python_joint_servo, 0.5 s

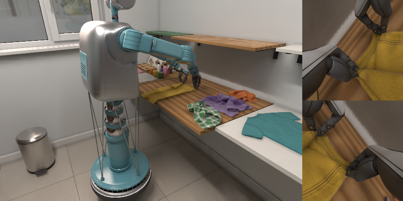R joints 80 12 -106 53 59 -34 47, 647 -74 807, 0 0 -100, 96 29 0, 0, tips 15 38 124, 21 50 125, 5 48 125. L joints 79 13 -102 57 53 -38 49, 637 70 807, 0 0 -100, -96 30 0, 0, tips 15 -36 124, 21 -50 125, 5 -49 125. Torso joints 314. Base. Camera -339 -1116 1328, 45 79 -41, 87 -50 -2
right.servo_j([1.401, 0.201, -1.846, 0.919, 1.029, -0.601, 0.816])
right.gripper.move(0.000)
right.move_thumb(0.015, 0.038, 0.124)
right.move_index(0.021, 0.050, 0.125)
right.move_middle(0.005, 0.048, 0.125)
left.servo_j([1.371, 0.232, -1.775, 0.995, 0.933, -0.658, 0.847])
left.gripper.move(0.000)
left.move_thumb(0.015, -0.036, 0.124)
left.move_index(0.021, -0.050, 0.125)
left.move_middle(0.005, -0.049, 0.125)
torso.move(0.314)
base.move(0.000, 0.000, 0.000)

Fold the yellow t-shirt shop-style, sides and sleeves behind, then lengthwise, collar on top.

right.gripper.move(0.027)
right.move_thumb(0.015, 0.025, 0.124)
right.move_index(0.021, 0.069, 0.125)
right.move_middle(0.004, 0.067, 0.125)
left.gripper.move(0.028)
left.move_thumb(0.015, -0.024, 0.124)
left.move_index(0.021, -0.070, 0.125)
left.move_middle(0.004, -0.069, 0.125)
